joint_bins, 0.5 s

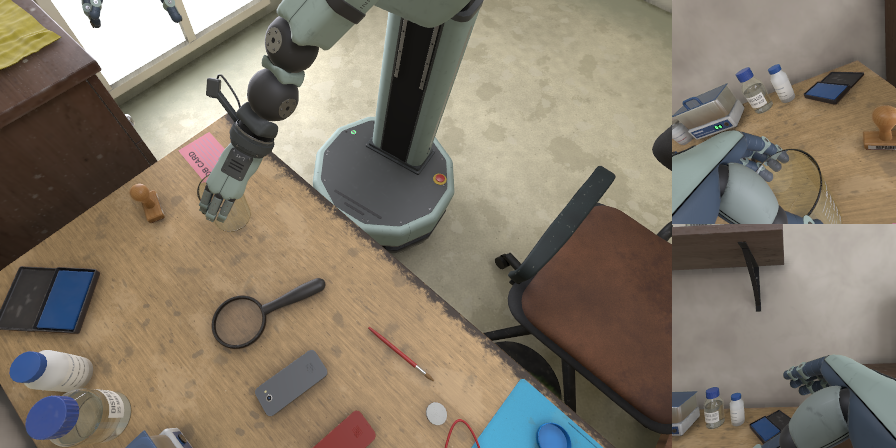R joints 135 70 63 138 40 39 9, 512 -182 316, 58 64 -51, 81 -51 29, 81, tips 13 -10 103, 18 89 104, 3 90 105, -11 90 102. L joints 127 -12 28 90 20 7 38, 594 -36 100, 10 -38 -92, -97 -26 0, 62, tips 13 -2 105, 18 -77 105, 3 -78 105, -11 -74 102. Torso joints 648. Camera 751 316 652, -36 -26 -90, -57 82 0

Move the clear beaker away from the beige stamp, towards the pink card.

128 128 128 128 129 128 129 255 128 128 128 128 128 128 128 128 128 128 128 128 117 135 136 128 137 138 120 151 128 128 128 128 128 128 128 128 128 128 128 128 128
